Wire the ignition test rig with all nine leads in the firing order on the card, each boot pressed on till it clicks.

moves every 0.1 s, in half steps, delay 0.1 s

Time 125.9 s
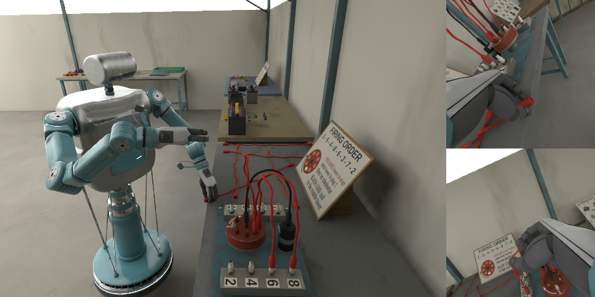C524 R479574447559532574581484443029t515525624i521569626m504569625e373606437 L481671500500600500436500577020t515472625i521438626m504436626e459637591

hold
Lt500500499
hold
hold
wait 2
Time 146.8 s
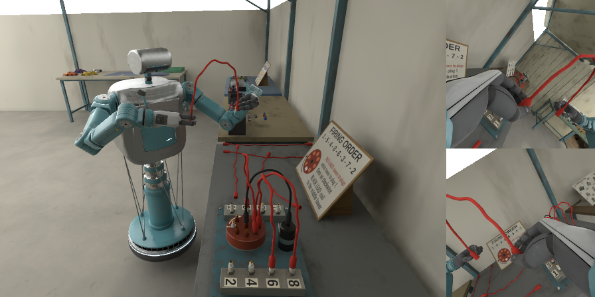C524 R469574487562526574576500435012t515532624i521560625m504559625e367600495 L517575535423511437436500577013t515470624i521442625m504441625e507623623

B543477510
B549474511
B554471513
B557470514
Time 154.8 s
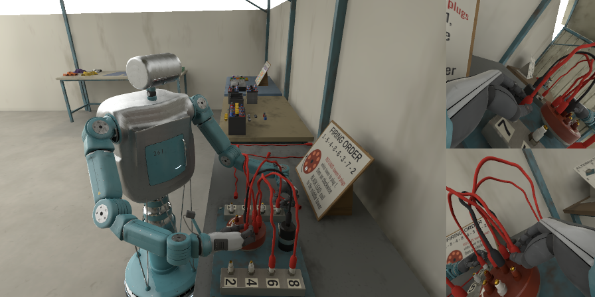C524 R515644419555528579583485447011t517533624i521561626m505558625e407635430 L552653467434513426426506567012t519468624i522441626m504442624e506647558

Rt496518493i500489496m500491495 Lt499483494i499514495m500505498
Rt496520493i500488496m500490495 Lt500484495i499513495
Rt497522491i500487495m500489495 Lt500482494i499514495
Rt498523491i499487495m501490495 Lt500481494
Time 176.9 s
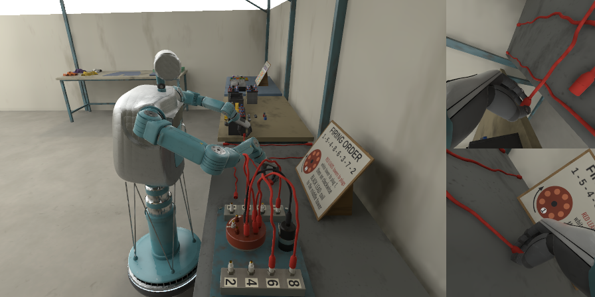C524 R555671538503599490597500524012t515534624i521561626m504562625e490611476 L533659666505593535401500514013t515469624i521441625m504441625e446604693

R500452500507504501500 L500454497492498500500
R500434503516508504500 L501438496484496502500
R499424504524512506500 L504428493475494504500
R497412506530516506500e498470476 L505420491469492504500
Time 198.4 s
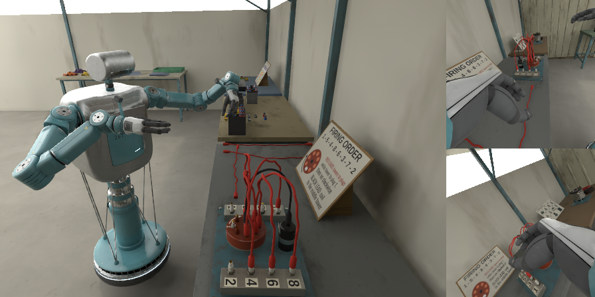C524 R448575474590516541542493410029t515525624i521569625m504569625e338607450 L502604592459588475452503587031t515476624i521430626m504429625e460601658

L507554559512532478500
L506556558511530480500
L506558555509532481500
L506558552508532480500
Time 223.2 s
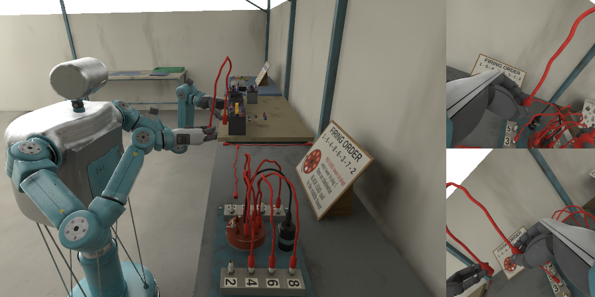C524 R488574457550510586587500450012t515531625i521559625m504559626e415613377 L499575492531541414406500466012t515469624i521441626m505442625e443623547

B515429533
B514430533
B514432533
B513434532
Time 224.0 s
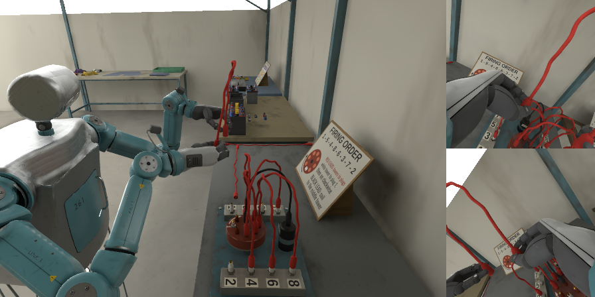C524 R495575425532510594595500468012t515531625i521559625m504559626e438613332 L500575461547541422414500449012t515469624i521441626m505442625e434623504

B510448524
B509452523
Lt502486495m500503498 B508456521
B508460519
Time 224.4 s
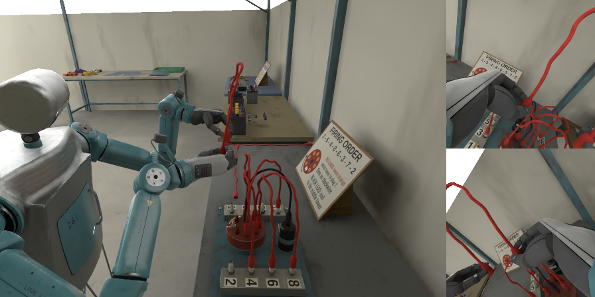C524 R499575413526510596597500474012t515531625i521559625m504559626e449613317 L502575450552541425418500443012t515469624i521441626m505442625e432623489

B507464517
B506469515
B505474512
B504479510
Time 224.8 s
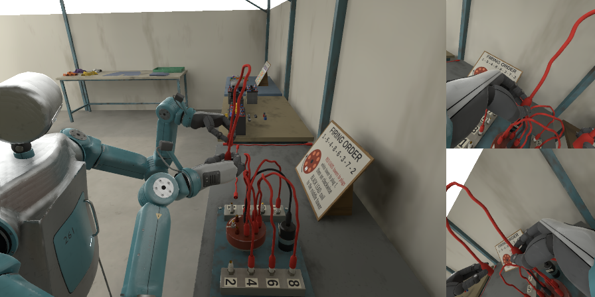C524 R503575406521510597598500479012t515531625i521559625m504559626e457613308 L503575443556541428421500439012t515469624i521441626m505442625e432623478

B503484508
B502489505
B501494502
hold
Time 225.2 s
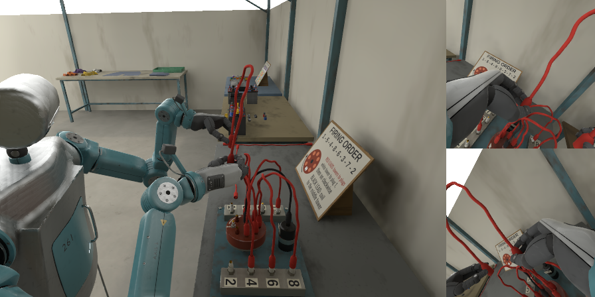C524 R504575403519510598598500480012t515531625i521559625m504559626e460613304 L504575440557541429422500438012t515469624i521441626m505442625e432623474

Ri499490497m501491496
hold
hold
hold
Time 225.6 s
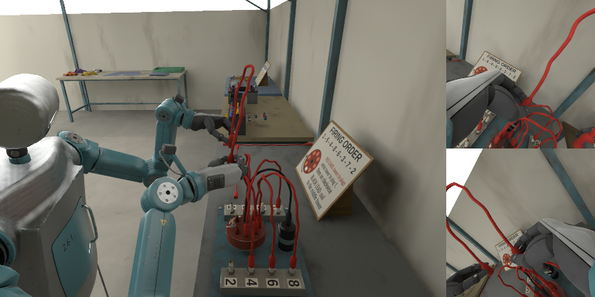C524 R504575404519510598598500480012t515531625i521559625m504558626e460613304 L504575440557541429422500438012t515469624i521441626m505442625e432623474

R498512493498500496500 L497512489497500497500
R497530483498502490500 L494528478496502493500
R493554469498502484500 L493552466494502492500
R492572462497502480500 L492572465494502492500
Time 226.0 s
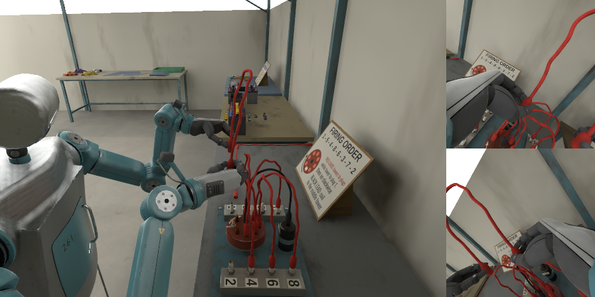C524 R503581400521510597598494479012t515531625i521559625m504558626e456618300 L503580436558537427421501438012t515469624i521441626m505442625e428630472

R495584468495502482500e444554455 L494590475
R495592479498502487500e444552466 L497600489
R498598490500500494500t501520494i499489496e446554482 L499606499
R500602497t502521493i499488495e446556496 L500606500
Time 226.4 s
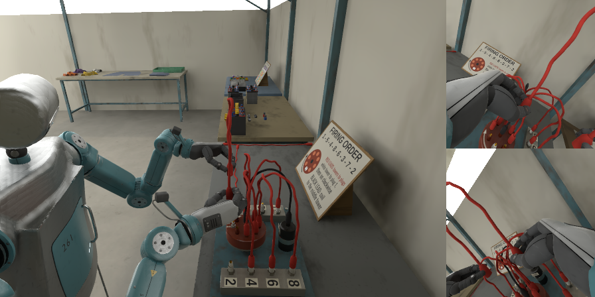C524 R502600395523510597596484479012t515531625i521559625m504558626e444630292 L502601433558534426421502439012t515469624i521441626m505442625e414644469

R500600500i499487495m501490495e446554504 L500604500
R500600500e445550509 L501602499
R500600500t501522492e447548513 L507588493
R500598500e447546518 L512570484
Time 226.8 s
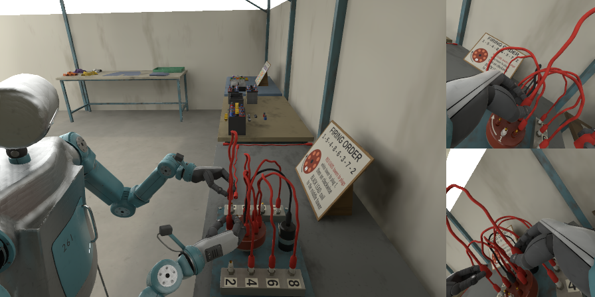C524 R502621395523509597596484479012t515531625i520559625m505558625e433641294 L503621432558534426421502439012t515469624i521441626m505442625e400652466

R501586499t501519494i500490496m500492496e452540521 L518550475t503486496
R500570500t501521493i500488496m500491496e461532521 L522534471
R500548500t501522492i500488495 L518524475e507502484
R500530500t500516495i500492497m500493497 L512516484e504498498
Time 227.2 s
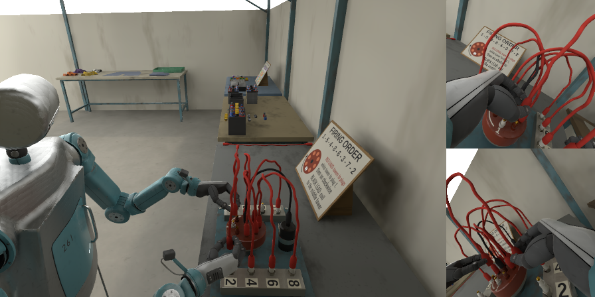C524 R502636395523509597596484479012t515531625i521559625m504558625e424648298 L507630427558534426421502439012t516469624i521441626m505442625e399654462

L505506491
hold
Ri499491497
hold
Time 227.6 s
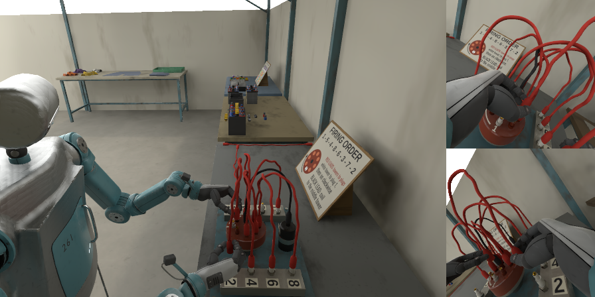C524 R502637395523509597596484479012t515531625i521559625m504558625e423648298 L507631426558534426421502439012t516469624i521441626m505442625e399653462

R500500500
hold
hold
L499500501
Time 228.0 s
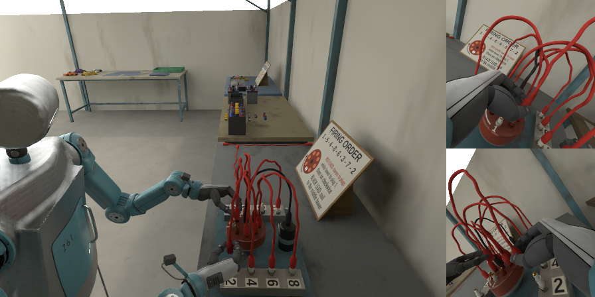C524 R502637395523510597596484479012t515531625i520559625m504558625e423648298 L507630426558534426421502439012t516469624i521441626m505442625e399653462

hold
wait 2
R500512500 L500512500
R501526499503500500500 L500524500
R501538499 L500536500499500499500
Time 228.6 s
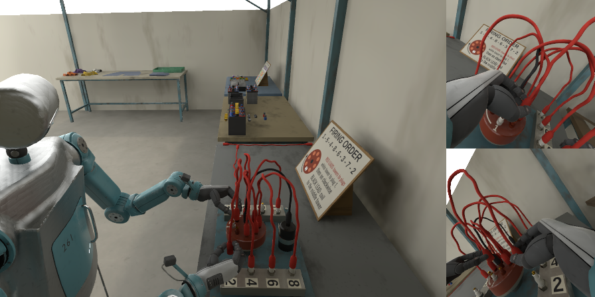C524 R502640395523509597596484479012t515531625i520559625m504558625e421650300 L507633426558534426421502439012t516469624i521441626m505442625e398654462

R500542497501500501500 L500540500
R499536499501500501500 L499534499
R500526500501500499500 L499526499501500499500
R500518500 L500518500
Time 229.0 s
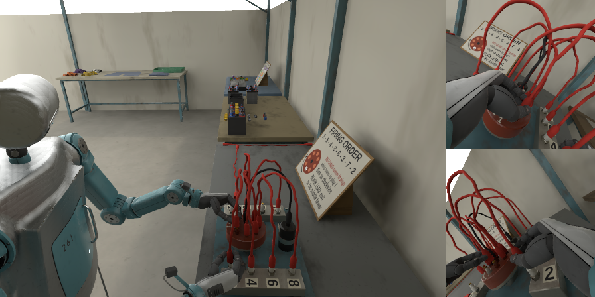C524 R502647394522507597597485479012t515531625i520559625m504558625e416653304 L507640426558533426421503439012t516469624i521441626m505442625e394655461

R500514500 L500512500
L500506500
R500506500t500516495m501492496 L500504500
Rt500518494i500489496m501491496
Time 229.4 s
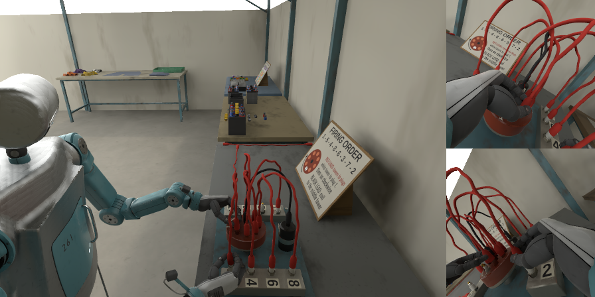C524 R502649394523507597596484479013t515531625i520559625m504559626e415654305 L507641426559533426421503439012t516469624i521441626m505442625e394655461

Rt500520493i500488496m501490496 Lt501485496
Rt500524491i499486494m501489495 Lt502481494i499514495m500505498
R501508499499500499500t501526490i499484494 L500508500501500499500t502476491i499517493m500507497
R501514499498500496500 L500514500503500497500i499518493
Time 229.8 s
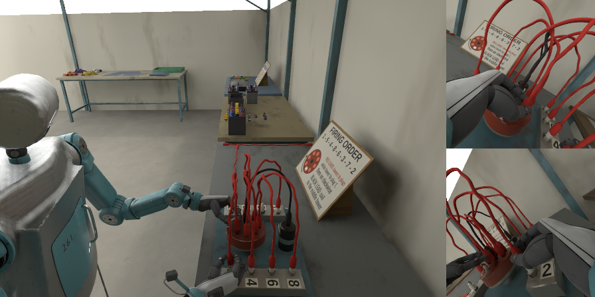C524 R502649394522507597596484479012t515532625i521559625m505558626e415654305 L507642426559533426421504439011t515468624i521441626m505442625e393655461

R500522500497500494500 L499522499504500496500t503475490i499519492m500508497
R500530500497500494500 L499530499506500497500
R501532499497502494500 L501530499506500497500
R501534499496502496500 L501532499504500498500
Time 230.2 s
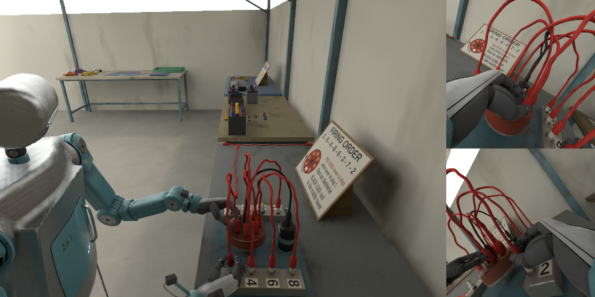C524 R502652395523506597595478479012t518533624i522560626m505559626e412656310 L507644426561532427422510439010t518467623i522440626m504443625e392656461

R501528499 L501530499t499477491
Rt500526490m499490495
hold
hold
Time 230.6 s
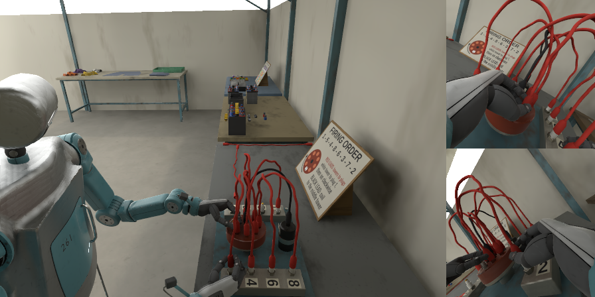C524 R502652395523506597595476479011t520534624i522562626m504559626e411656312 L507645426561531427422511439010t519466623i522440626m504443625e391656461

hold
hold
hold
hold
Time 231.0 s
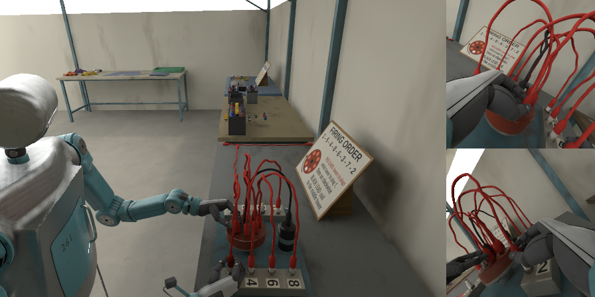C524 R502652395523506597595476479011t521535624i522562626m504559626e411656312 L507645426561531427422511439010t519466623i522440626m504443625e391656461

hold
hold
R500510497 L501510499
R500500497 L501500499
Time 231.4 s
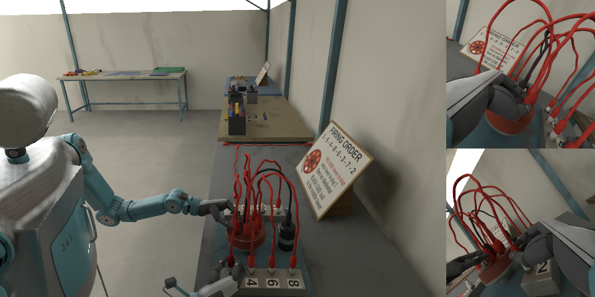C524 R502652395523506597595476479011t520535624i522562626m503559626e411656311 L507645426561532428422511439010t519466623i522440626m504443625e391656461

R500496497 L501496499502500504500
R500494497 L501494499t500477491m500508496
hold
L499496499
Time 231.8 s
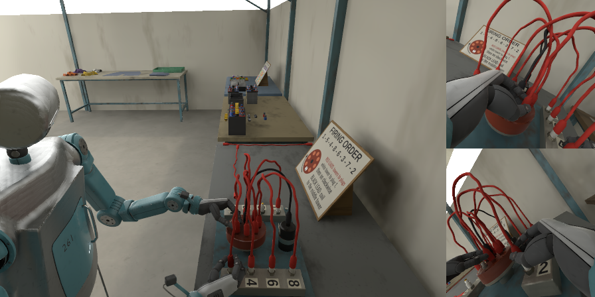C524 R502651395523508597595477479011t518534624i522561626m503559626e412656309 L507644426560534428421510439010t517467623i522440626m504443625e392656460

Lt501483494i499516494m501506497
hold
Rt501520492i499487495m501492496 Lt501486496i499513496m501505498
Rt500507498i500495499m500497499 Lt500495499i499504499m500502500
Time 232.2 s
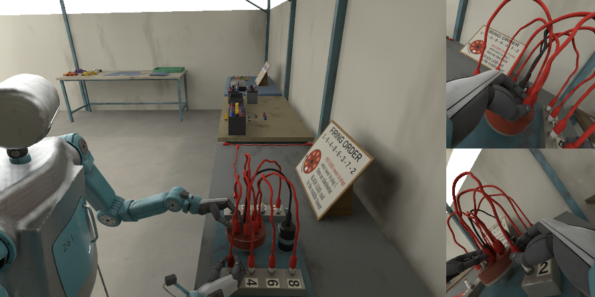C524 R502651395523508597595477479011t518534624i522561626m503559626e412656309 L507644426560534428421510439011t517467624i522440626m504443625e392656460

R501500499t500499500i500501500m500501500 L499500499t500500499i499499500m499499500
Rt500499500i500502500m500502500 Lt500500499i499498500m499498500
R499500499t500499500i500502500m500502500 L499500501t500501500i500498500m500498500
R497500494t500499500i500503500m500503500 L496498507t500502500i500498500m500497500
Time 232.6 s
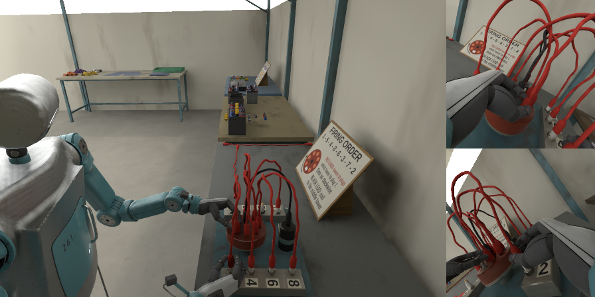C524 R502651394523507597595477479016t518531625i522563626m503561626e412655309 L507644426560533428421510439015t516469623i522437627m503441625e392656461

R497498486t500496500i500505500m500507500 L490496513t500505500i500494499m500493499
R495494476t499493499i500506499m501508499 L484494520t500507500i500493499m500491500
R492486468t498495499 L480488527t499504501i500495499
R492474468t498497500i499502500 L481472526e490492534
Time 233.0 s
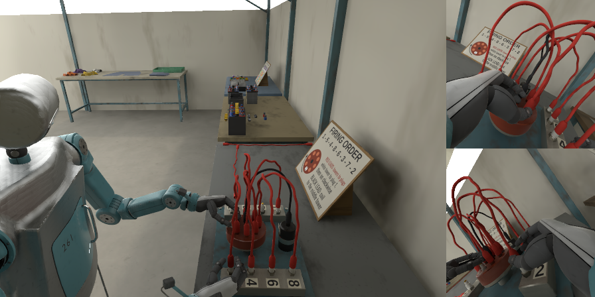C524 R501649390523508597595477479028t517525624i522569625m504569625e411654304 L504642430561533428422510439028t516475624i522431626m503432625e389655464

R494458475 L484452520
R497434486i500499500 L492426512
R498412493i500499500e551458443 L497406506i499501500
R500400497m500499500 L500394500
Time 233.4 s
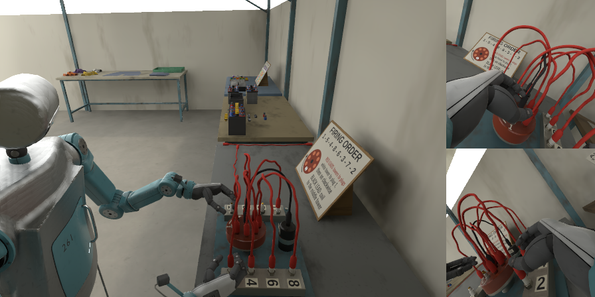C524 R501636386524508597595477479030t516524625i521569625m504569625e417648293 L502627433561534428422510439029t516475625i521431625m504431625e393653469

R500396497 L500390500
R500394500500498500500 L500390500
R500394500 L500390500e577458515
R500396500 L501390499e580450515
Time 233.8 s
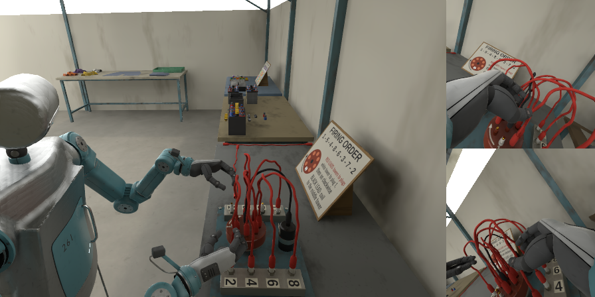C524 R501614386523508597595478479029t516524625i521569626m504569625e430637285 L502604433561533428422510439028t516475625i521432625m504431625e408646471

R499396501 L500392500e581444511
R499394501 L500394500e579440506
R500394500 L500400500e574436504
R500396500 L500420500e555444503
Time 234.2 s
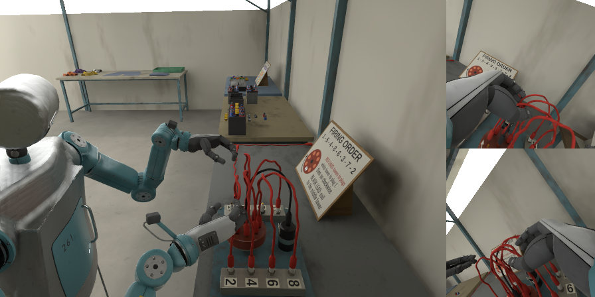C524 R501592386523508597595478479029t516524625i521569626m504569625e442624283 L502582433560534428421510439028t516475625i521432625m504431625e425634473

R500404500 L500446500
R500426500e533450501 L500474500
R500450500
R500474500
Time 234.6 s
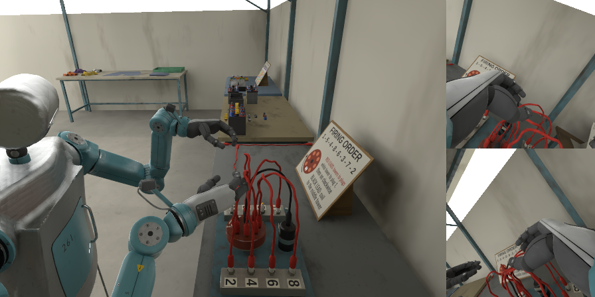C524 R501576386523508597595478479029t516524625i521569626m504569625e450613283 L502575433560534428421510439028t516475625i521432625m504431625e430628473

L500500500
hold
hold
hold
B500504499
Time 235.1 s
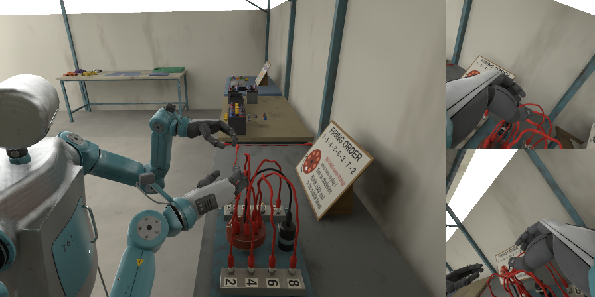C524 R500575386523508597595477479029t516524625i521569626m504569625e450613284 L502575433560534428421510439028t516475625i521432625m504431625e430628473

B499509498
B498516496
R499500501 B498522494
B498528492
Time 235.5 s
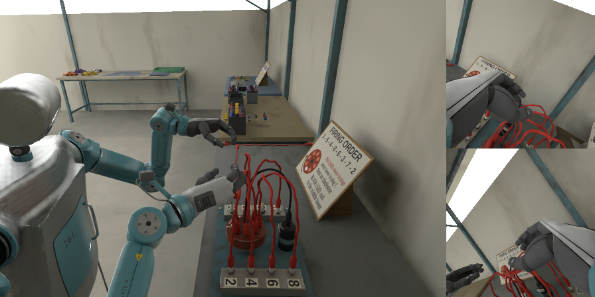C524 R499575390524508597595477478029t516524625i521569626m504569625e447613289 L501575437560534427421510440028t516475625i521432625m504431625e429628478

B498534491
B497540490
B496545489
B496549487
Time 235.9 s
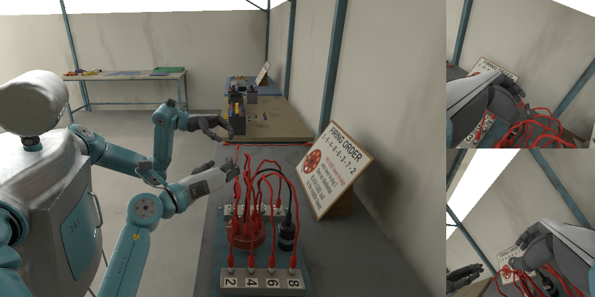C524 R496575403527508596594477475029t516524625i521569626m504569625e441613303 L499575450557534425419510442028t516475625i521432625m504431625e428628493

B496554486
L501500501 B496558484
B496562484
B495565483
